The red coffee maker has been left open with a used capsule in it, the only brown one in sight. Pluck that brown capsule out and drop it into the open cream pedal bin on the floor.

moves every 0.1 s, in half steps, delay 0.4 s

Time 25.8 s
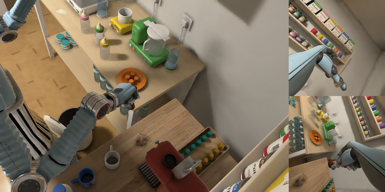C556 R508699375545588486528501596000t518571628i517607628m506561580r490564558l478562551e440686290 L468619468580498441447543427108t516477626i525345627m507345627r489344622l472344603e365695455

R435526577500470502500e511520540
R435532575502472502500
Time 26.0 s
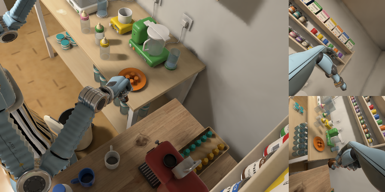C556 R502700384546588491517501599000t518571628i517607628m506561580r490564558l478562551e442687293 L468619468580498441447543427108t516477626i525345627m507345627r489344622l472344603e365695455

R437538573502474502500
R437544571502474500500
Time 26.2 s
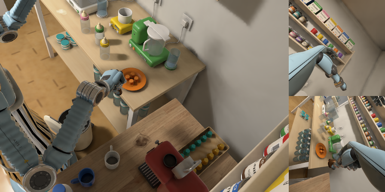C556 R495702394546589496505501600000t518571628i517607628m506561580r490564558l478562551e444689298 L468619468580498441447543427108t516477626i525345627m507345627r489344622l472344603e364695455

R437548567502476500500
R437552565500478502500
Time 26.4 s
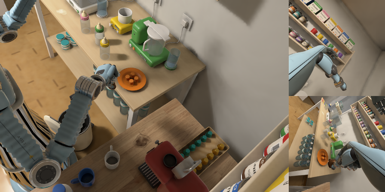C556 R487705402546589501494502600000t518571628i517607628m506561580r490564558l478562551e444691303 L468619468580498441447543427108t516477626i525345627m507345627r489344622l472344603e365695455

R437558563500478502500e485524544
R437562559502480500500e479524542
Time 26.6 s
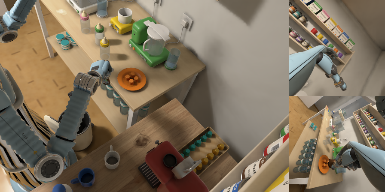C556 R480710411545589506485501599000t518571628i517607628m506561580r490564558l478562551e445694307 L468619468580498441447543427108t516477626i525345627m507345627r489344622l472344603e365695455

R439564555502482500500e479522538
R441568551500482502500e481518538
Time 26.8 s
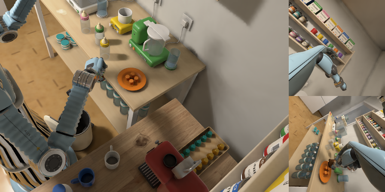C556 R473716418545589510476501597000t518571628i517607628m506561580r490564558l478562551e444696312 L468619468580498441447543427108t516477626i525345627m507345627r489344622l472344603e365695455

R441572549500484502500
R443574547502486500500
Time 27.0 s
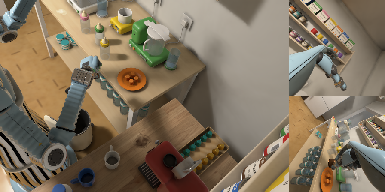C556 R466722425543589513468501595000t518571628i517607628m506561580r490564558l478562551e442699317 L468619468580498441447543427108t516477626i525345627m507345627r489344622l472344603e365695455

R443576545502486500500
R445580541500488500500
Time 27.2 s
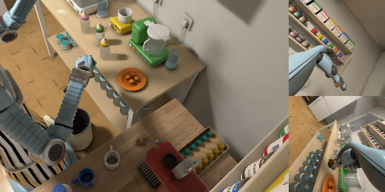C556 R460729432542589516462501592000t518571628i517607628m506561580r490564558l478562551e440701321 L468619468580498441447543427108t516477626i525345627m507345627r489344622l472344603e365695455

R445582539500490500500
R445584537502490500500
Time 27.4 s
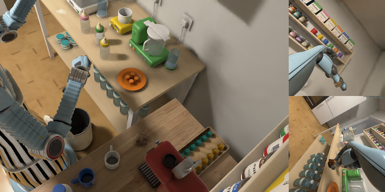C556 R453738437541589519456501590000t518571628i517607628m506561580r490564558l478562551e438702325 L468619468580498441447543427108t516477626i525345627m507345627r489344622l472344603e364695455

R447584535502490500500e481508546
R449584533500490500500e483506550
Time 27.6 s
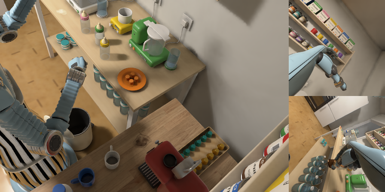C556 R447746442540589521452501588000t518571628i517607628m506561580r490564558l478562551e436704330 L468619468580498441447543427108t516477626i525345627m507345627r489344622l472344603e364695455

R449586531500492502500
R450588529500494502500
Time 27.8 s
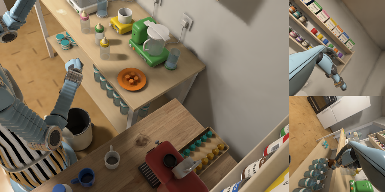C556 R441755447539589523448501586000t518571628i517607628m506561580r490564558l478562551e434705334 L468619468580498441447543427108t516477626i525345627m507345627r489344622l472344603e364695455

R456582523500494500500
R464568517
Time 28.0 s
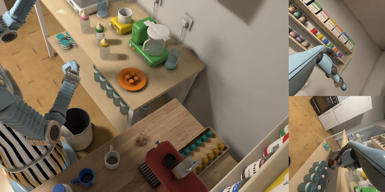C556 R435765451538589524445501583000t518571628i517607628m506561580r490564558l478562551e432705340 L468619468580498441447543427108t516477626i525345627m507345627r489344622l472344603e365695455

R478546512500498500500
R492520504
